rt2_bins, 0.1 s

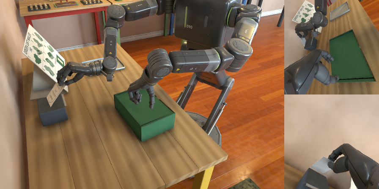R 750 -251 957, 77 -32 -55, 51 -21 84, 0, tips 15 40 123, 24 51 125, 6 53 124, -10 42 56, -22 42 51. L 599 86 932, -1 14 -99, -3 99 14, 52, tips 15 -13 124, 24 -80 125, 6 -80 125, -10 -40 66, -21 -39 60. Base. Camera 1109 528 1463, -61 -54 -59, -66 75 -1

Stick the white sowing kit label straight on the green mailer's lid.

0 116 141 128 127 125 128 255 128 128 128 128 128 128 128 128 128 128 128 128 128 128 128 128 128 128 128 128 128 117 128 128 128 128 128 128 128 128 128 128 128 128 128 128 128 128 128 128
